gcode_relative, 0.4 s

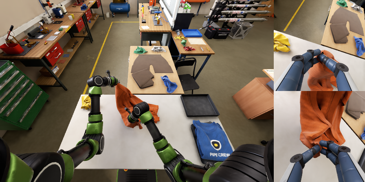R 467 27 264, 46 3 -89, 68 -66 33, 0, tips 0 -3 145, 12 8 145, -12 6 147. L 688 181 408, 59 -1 -81, 19 -97 14, 0, tips 0 4 145, 12 -5 147, -12 -4 146. Base. Head 0 52. Camera 110 1 1042, 62 0 -79, 0 -100 0

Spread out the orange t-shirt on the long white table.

T1 G91 G1 X22.1 Y-43.1 Z63.6 A2.9 B-7.4 C-4.5 S0.4
T2 G91 G1 X-0.7 Y1.4 Z33.4 A-4.8 B-1.9 C6.4 S0.1
